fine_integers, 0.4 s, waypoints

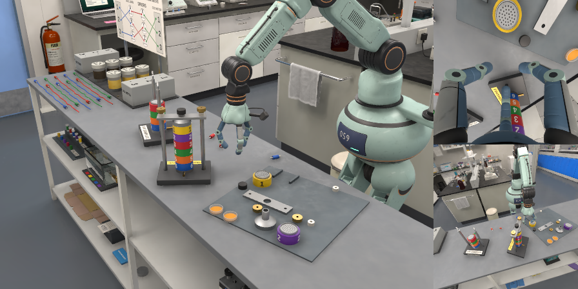R 553 -19 127, 1 0 -100, 97 26 1, 51, tips 0 -34 147, 29 17 146, -29 17 146. Base. Camera 1197 1148 783, -40 -81 -44, -89 45 -2
55270,-1903,12720,19056,24854,29,5120,0,-3392,14684,2875,1693,14630,-2885,1706,14615,0,0,0

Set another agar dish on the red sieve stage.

65798,8206,8260,20855,23391,91,5147,0,-3370,14715,2926,1690,14617,-2909,1732,14623,0,-2,0
